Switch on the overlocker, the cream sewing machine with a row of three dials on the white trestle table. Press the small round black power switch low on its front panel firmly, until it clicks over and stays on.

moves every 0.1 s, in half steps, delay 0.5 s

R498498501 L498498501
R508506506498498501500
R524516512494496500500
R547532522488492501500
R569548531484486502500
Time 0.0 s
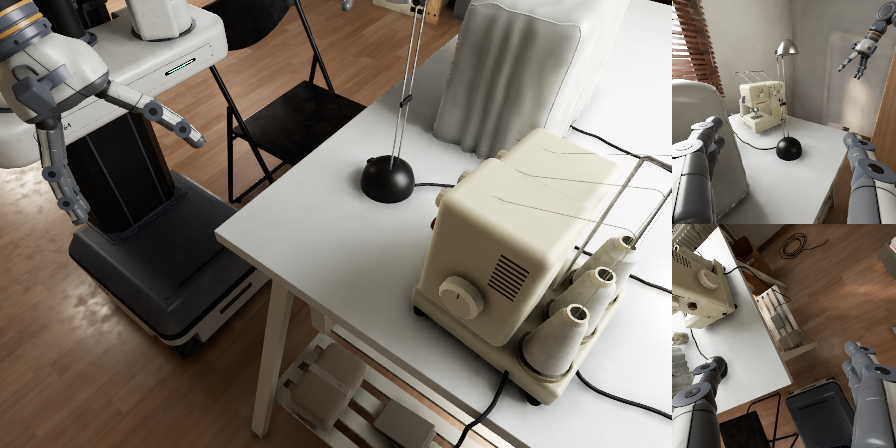C549 R444582341540590485416530455126t500425646i512574647m488574647e405538368 L522591474505507400401511496126t500575645i512426647m488426647e494586530

R580558536482484501500
R582562536480484501500
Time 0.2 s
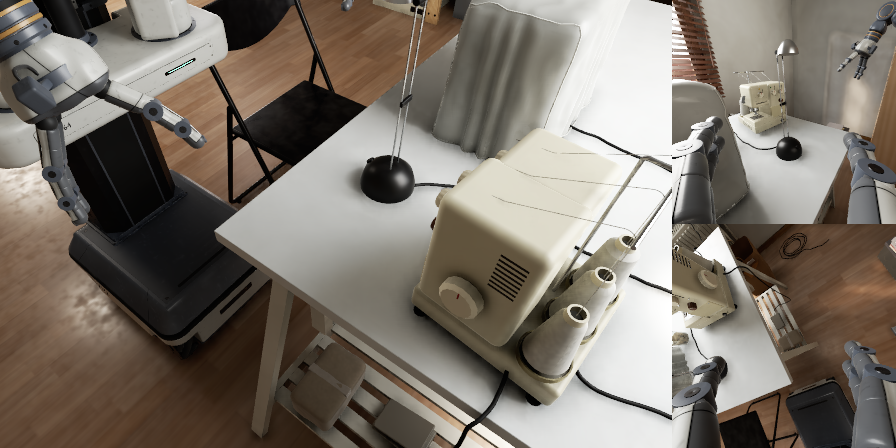C549 R444583341540590484416529455126t500425646i512574647m488574647e405538369 L522591474505507400401511496126t500575645i512426647m488426647e494586530

R584562533480484501500
R585560531480484501500
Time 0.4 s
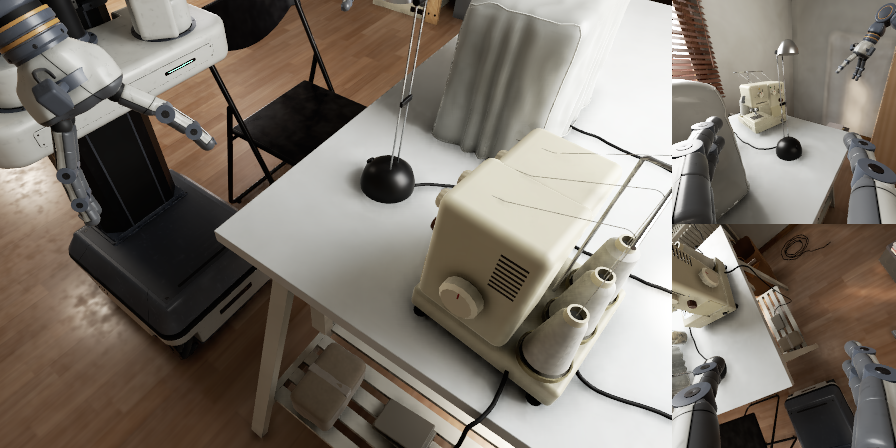C549 R449586343540590482417527452126t500425646i512574647m488574647e409541372 L522591474505507400401511496126t500575645i512426647m488426647e494586530

R586562526480484501500
R585562523481484499500
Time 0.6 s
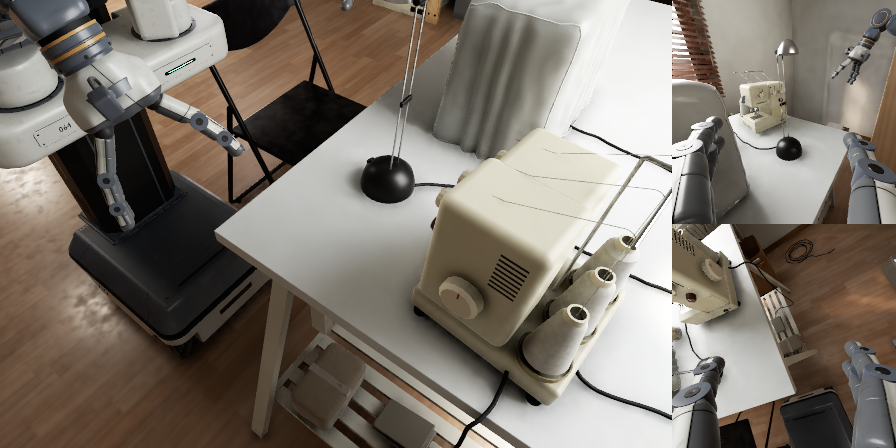C549 R457592347540589479420523445126t500425646i512574647m488574647e415547376 L522591474505507400401511496126t500575645i512426647m488426647e494586530

R586562518481484499500
R586562512480484501500
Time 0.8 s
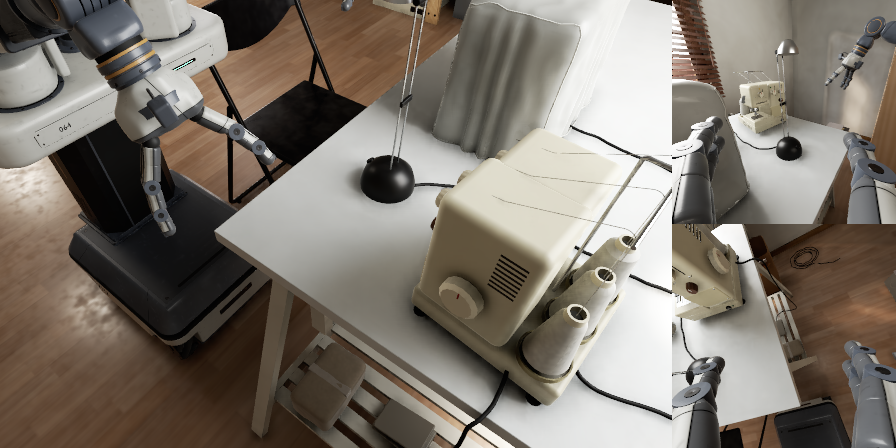C549 R466599350541587474423518439126t500425646i512574647m488574647e422553381 L522591474505507400401511496126t500575645i512426647m488426647e494586530

R586564504480484501500
R585564493480484501500
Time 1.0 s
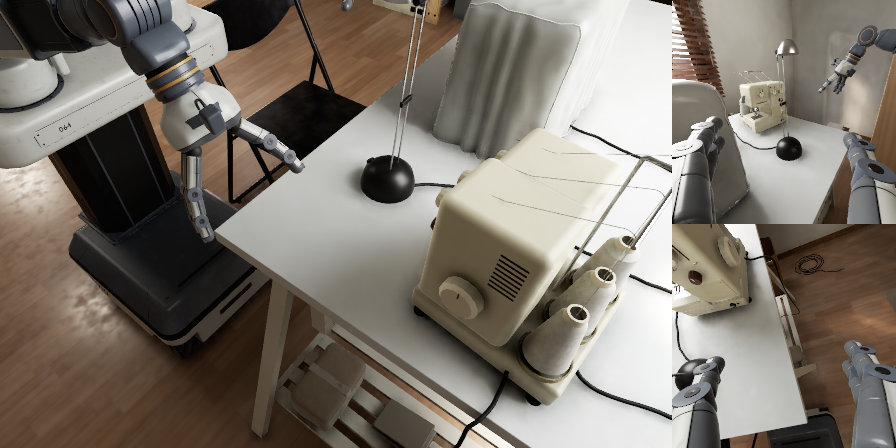C549 R476606353542586470427513433126t500425646i512574647m488574647e429559385 L522591474505507400401511496126t500575645i512426647m488426647e494586530

R576558483482486501500
R564548476484488500500
